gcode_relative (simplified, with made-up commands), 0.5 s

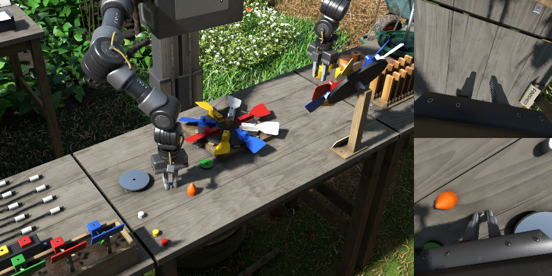R 511 -323 14, 0 0 -100, -14 -99 0, 18. L 350 400 145, 0 0 -100, 99 15 0, 32. Base. Camera 1664 -814 1119, -71 38 -59, 48 88 0

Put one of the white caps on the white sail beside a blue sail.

T1 G91 G1 X-1.1 Y3.7 Z26.6 A0.0 B0.0 C-0.7 S0.0
